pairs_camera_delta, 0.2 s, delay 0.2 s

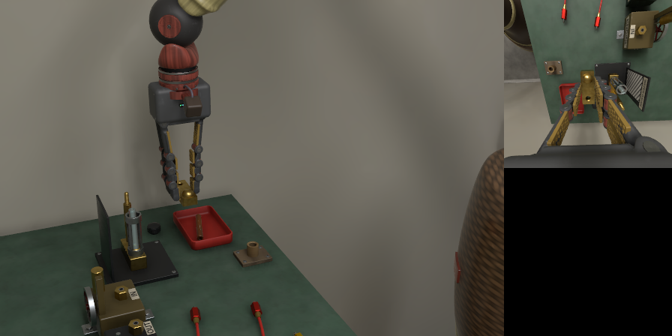R -117 26 1104, 0 91 42, -92 16 -36, 25. Camera 654, 1 -91 -42

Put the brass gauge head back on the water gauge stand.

position x=-82 y=-14 z=+6 grip=-8
